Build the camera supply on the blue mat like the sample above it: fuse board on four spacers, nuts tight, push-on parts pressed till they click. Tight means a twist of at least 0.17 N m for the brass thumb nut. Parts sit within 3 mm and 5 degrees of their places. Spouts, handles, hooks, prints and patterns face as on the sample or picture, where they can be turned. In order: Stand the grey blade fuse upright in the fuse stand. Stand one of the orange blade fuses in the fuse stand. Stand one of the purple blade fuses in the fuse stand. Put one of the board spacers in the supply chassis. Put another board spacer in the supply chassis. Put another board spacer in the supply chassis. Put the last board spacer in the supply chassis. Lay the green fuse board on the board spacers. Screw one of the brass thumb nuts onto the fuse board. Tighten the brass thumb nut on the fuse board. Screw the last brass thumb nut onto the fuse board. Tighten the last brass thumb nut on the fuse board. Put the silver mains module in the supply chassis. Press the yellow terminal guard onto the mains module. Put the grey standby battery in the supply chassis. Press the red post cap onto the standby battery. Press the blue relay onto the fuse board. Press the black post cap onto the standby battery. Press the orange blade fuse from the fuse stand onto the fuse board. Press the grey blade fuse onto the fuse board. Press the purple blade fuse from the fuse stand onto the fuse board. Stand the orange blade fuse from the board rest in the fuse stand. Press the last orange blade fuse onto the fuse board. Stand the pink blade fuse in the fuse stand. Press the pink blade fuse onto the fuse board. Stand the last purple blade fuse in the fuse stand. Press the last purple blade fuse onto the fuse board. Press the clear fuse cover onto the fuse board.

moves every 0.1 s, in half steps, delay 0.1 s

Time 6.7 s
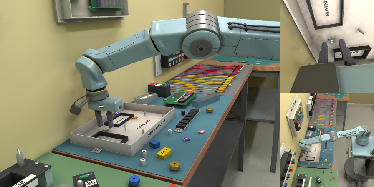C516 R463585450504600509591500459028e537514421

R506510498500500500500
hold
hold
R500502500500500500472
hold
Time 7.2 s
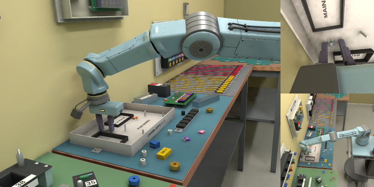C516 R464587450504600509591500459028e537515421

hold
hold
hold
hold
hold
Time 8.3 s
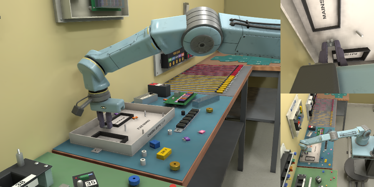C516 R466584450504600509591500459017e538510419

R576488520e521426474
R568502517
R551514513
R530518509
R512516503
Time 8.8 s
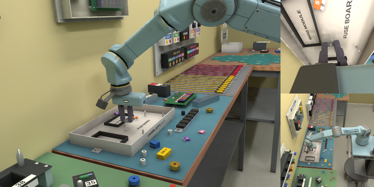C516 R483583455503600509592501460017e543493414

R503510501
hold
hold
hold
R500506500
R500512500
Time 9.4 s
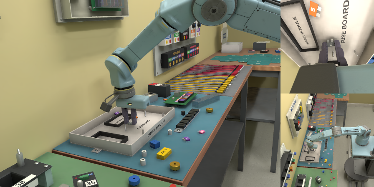C516 R485585455503600509592500460017e543493414

R498512501
R498508501
hold
hold
R500500500500500500510
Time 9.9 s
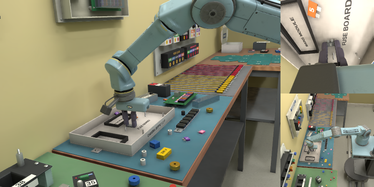C516 R484587455504600509592500460017e542495414

hold
hold
hold
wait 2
R498498501
R494496502
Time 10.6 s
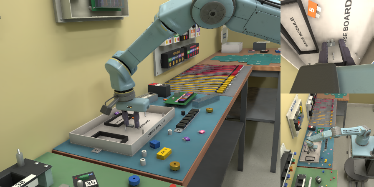C516 R484587455504600509592500460028e542495414

R494492502502500499500
R498490501506500498500
R502488499513500495500
R500488500520500491500
R500490500528500488500
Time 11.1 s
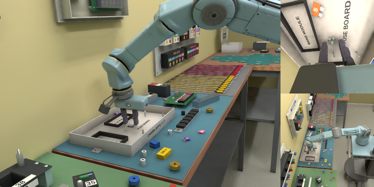C516 R484584456506599516592500460028e542495412

R500488500531500487500
R500486500531500485500
R500488500531500485500
R500496500528502488500
R500502500524502490500
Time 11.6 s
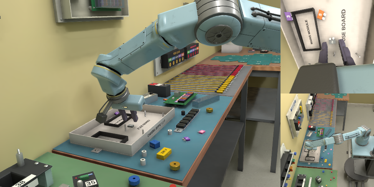C516 R484581456518589542592500460028e541504400

R501504502517500493500
R502504499509500496500
hold
R500502500502500499500
hold
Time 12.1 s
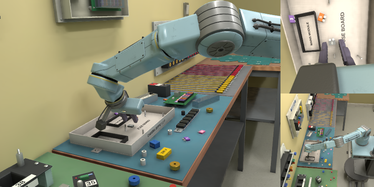C516 R484582456523583551591501459028e540510395

hold
R500514500
R500524500500498500500
R500520500
R504510498
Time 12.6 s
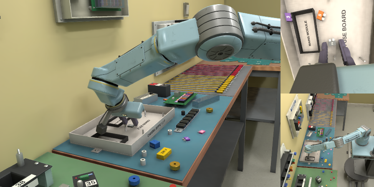C516 R484585456522582552592501460028e540512395

hold
hold
hold
R500500500500500500472
hold
hold
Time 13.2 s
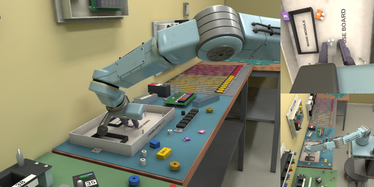C516 R484586456522583552592501460026e540512395

hold
hold
hold
hold
hold
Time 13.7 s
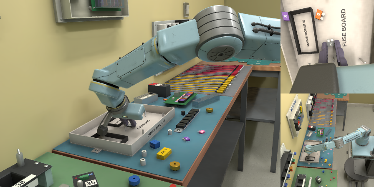C516 R484586456522583552592501460017e540512395

R500488500
R500476500498500501500
R504470498493500503500
R510470498487500505500
R521476498478502509500
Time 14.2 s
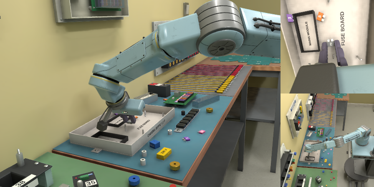C516 R484582455521584550592501460017e541508395

R531482496471502514500
R536486498468502516500
R535490496468500516500
R534492494468500516500
R534494494468502516500
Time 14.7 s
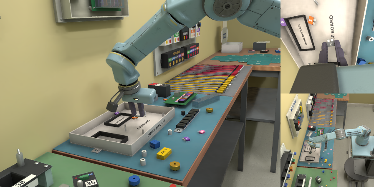C516 R492577455510596526591502459017e546488401

R535494496467502514500
R535494496467502514500
R535492496468500516500
R535492496468500516500
R535494496466502517500
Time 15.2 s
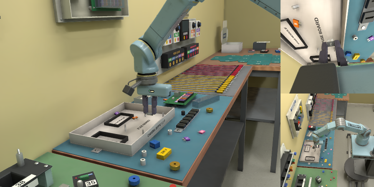C516 R502576453496600496590502457017e554472418

R537494495466502517500
R537494495468500516500
R534496494468500516500
R533498495468502516500
R535500496467502514500
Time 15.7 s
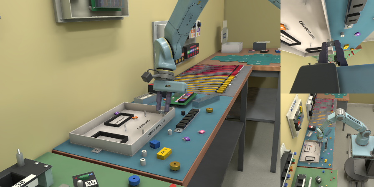C516 R512574452480592466590503456017e563464439

R537500495468500516500
R535504496466500517500e521514569
R535510496466500517500e514524570
R533516497468500516500e514532574
R527522497471502514500e511538571
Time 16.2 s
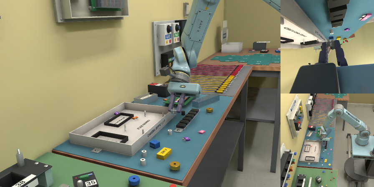C516 R522575450468573440589502454017e569466459

R519526499477502512500e504544561
R510524498483500507500e502538545
R504518498491500504500
R500508500496500502500
R500502500498500501500
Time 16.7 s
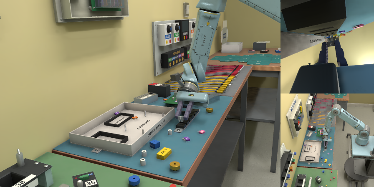C516 R526581450461557428588501453017e571475473

hold
hold
R500504500
R499508498
R499508498
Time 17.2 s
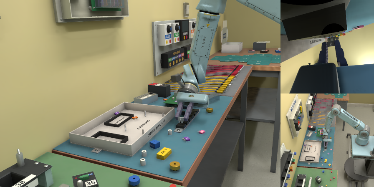C516 R526582450460556427588501453017e571476474

R500508500
R500506500
R500506500
hold
hold
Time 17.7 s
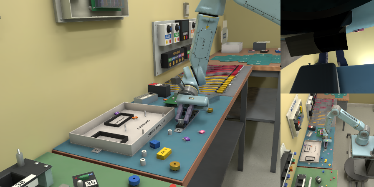C516 R526584450461556427588501453017e570478475

R500500500
hold
R500500500500500500510
hold
hold
hold
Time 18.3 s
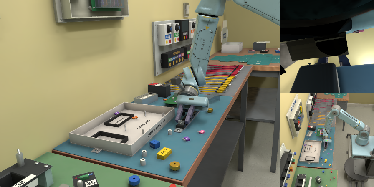C516 R526584450461556427588501453026e570478475

hold
hold
R496498502
R494496502
R496486502
R499476503502498499500
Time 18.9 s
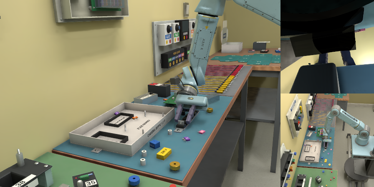C516 R526583450461556427588501453028e570478474

R492474506511492500500
R479476511518484501500
R471482512522478500500
R466488517526474500500
R464494517527474502500
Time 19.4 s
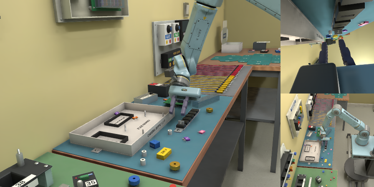C516 R521577453470566431594507466028e569472468

R463496520527474502500
R463496520529474501500
R462496518529474501500
R464496517527474502500
R465498519527474502500
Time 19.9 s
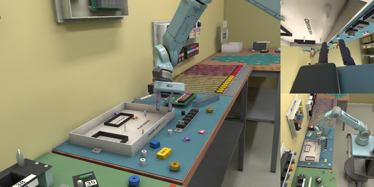C516 R511576458485582445599514493028e564472458

R462498518529474501500
R462498518529474501500
R463498520529474501500
R465500519527474502500
R464504517527474502500
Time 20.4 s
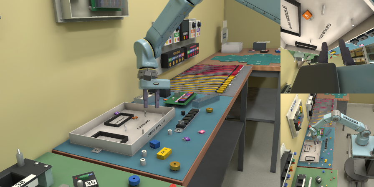C516 R501575463496594466597512522028e558475449

R464508517529474501500
R465512519529474501500
R467518518527474502500
R471524514524476501500
R478530509522480500500
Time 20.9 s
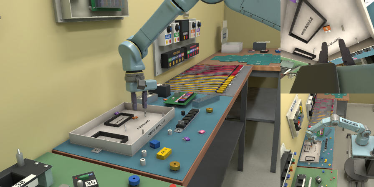C516 R491578468500600490588504548028e551481442

R487526505515488500500
R495518504510492502500
R501510502
hold
hold
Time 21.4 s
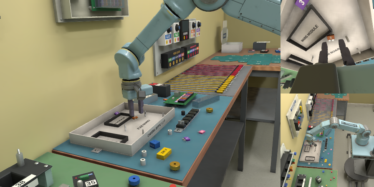C516 R489583470500600501583500556028e548486438

hold
R499512498500504500500
R497524499500508500500
R501522502
R503510503500502500500
hold
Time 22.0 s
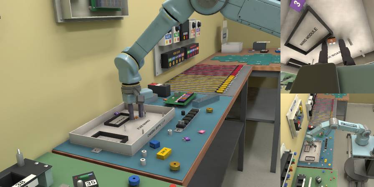C516 R489587469500600501585500553028e547488438

hold
R500500500500500500472
hold
hold
hold
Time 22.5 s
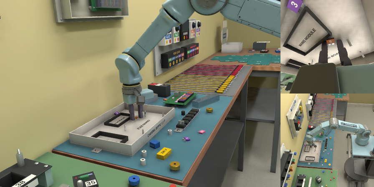C516 R489587470500600501585500553019e547488438

hold
hold
hold
hold
R500492500500498500500
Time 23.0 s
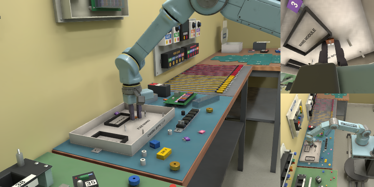C516 R489587470500600501585500553017e547488438

R500484500500494500500
R504480498500484500500
R506480500500472500500
R508482499500466500500
R512484497500464500500
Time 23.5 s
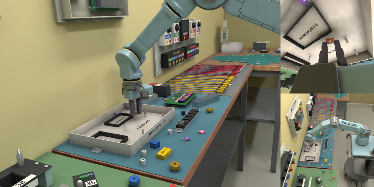C516 R490583469500600501576500565017e548485439

R514486498500462500500
R516490497500462500500
R516494497500462500500
R517496495500462500500
R516498496500462500500
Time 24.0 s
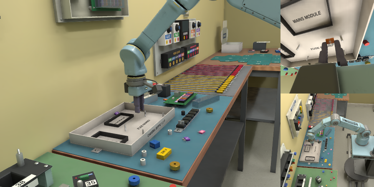C516 R494580469500600501548500588017e552479442

R516498497500462500500
R516500497500462500500
R518500497500464500500
R518500497500464500500
R516500496500462500500
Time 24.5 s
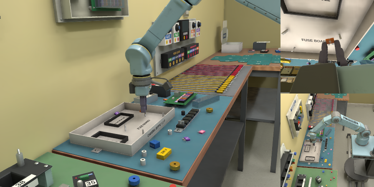C516 R499580468500600500514500599017e556476445

R516504496500462500500
R516504497500462500500
R516504497500462500500
R516504497500462500500
R516508496500462500500
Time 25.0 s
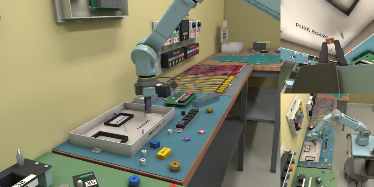C516 R503581467500600500477500597017e559473449

R514512498500464500500
R512516497500468500500
R508516499500472500500
R504512500500480500500
R502508499500488500500
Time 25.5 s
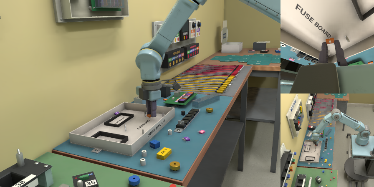C516 R506584466500600500448500586017e560473452

hold
hold
hold
R500506500
R500512500
R500512500
